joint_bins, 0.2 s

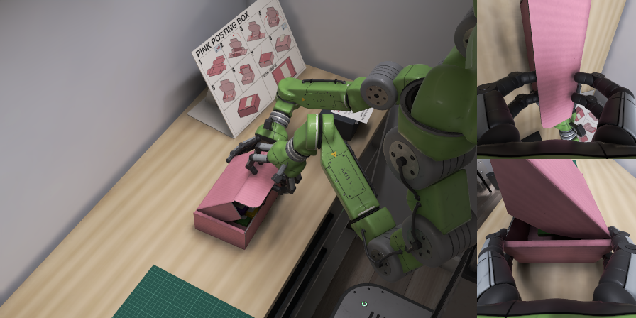R joints 4 13 37 16 93 -103 7, 519 -6 51, -6 88 -47, 100 6 0, 126, tips 19 -79 143, 18 82 141, -18 83 141, -18 -80 142. L joints -28 -28 39 106 21 -111 -117, 450 74 156, 50 3 -87, 86 4 50, 47, tips 18 31 131, 18 -31 130, -18 -31 131, -18 32 130. Torso joints 785. Base. Camera 13 943 1287, 34 -58 -74, -86 -51 0

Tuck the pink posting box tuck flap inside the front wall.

128 127 129 128 128 128 128 255 128 128 128 128 128 128 128 128 128 128 128 128 136 141 137 118 138 115 125 96 128 128 128 128 128 128 128 128 128 128 128 128 128 128 128 128
